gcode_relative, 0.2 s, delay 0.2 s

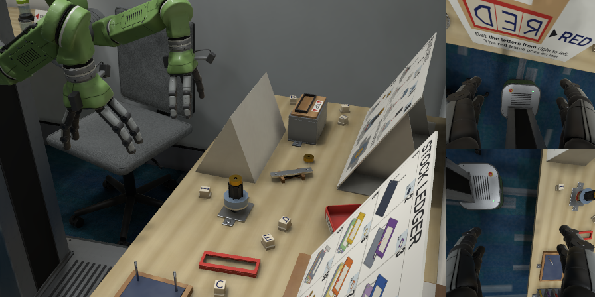R 381 -254 199, 8 8 -99, 100 0 8, 126, tips 18 -74 147, 18 74 147, -18 74 147, -18 -74 147. L 434 115 113, 11 -9 -99, 8 -99 10, 126, tips 18 74 147, 18 -74 147, -18 -74 147, -18 74 147. Base. Camera 900 -1093 741, -25 82 -51, 96 28 -3

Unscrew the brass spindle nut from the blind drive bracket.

T1 G91 G1 X-0.2 Y0.0 Z-19.7
T2 G91 G1 X0.2 Y0.1 Z-19.5
